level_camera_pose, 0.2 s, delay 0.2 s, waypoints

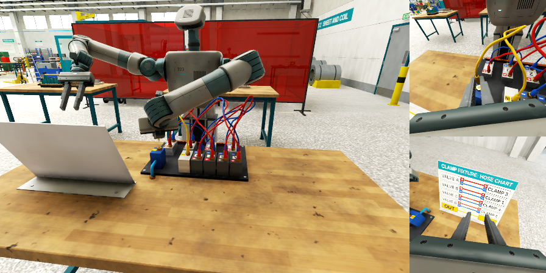R -543 198 854, 6 67 -74, -100 0 -8, 40. L -188 309 820, -21 58 79, 96 -2 27, 13. Base. Camera 1327, 0 36 93, 100 0 0
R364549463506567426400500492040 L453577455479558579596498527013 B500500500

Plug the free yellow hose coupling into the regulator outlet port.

R364549463506566425400500491040 L453582456479558579596499527000
